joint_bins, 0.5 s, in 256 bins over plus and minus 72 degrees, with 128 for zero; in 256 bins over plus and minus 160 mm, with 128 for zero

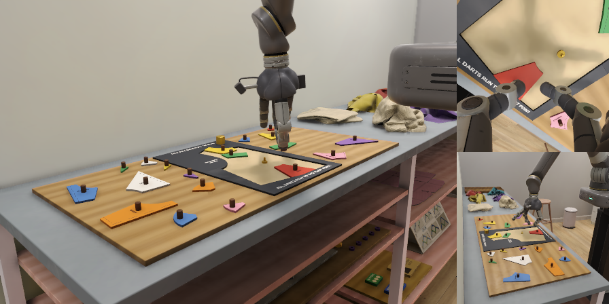R joints -29 40 -29 119 21 34 7, 517 5 89, -1 -8 -100, 80 -59 4, 21, tips 0 -23 176, 30 124 157, 0 21 178, -30 124 157. Torso joints 809. Base. Camera -153 670 315, 77 -58 -26, -60 -80 -3

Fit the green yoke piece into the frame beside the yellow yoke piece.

129 149 120 88 131 156 150 37 128 128 128 128 128 128 128 128 128 128 128 128 128 128 128 128
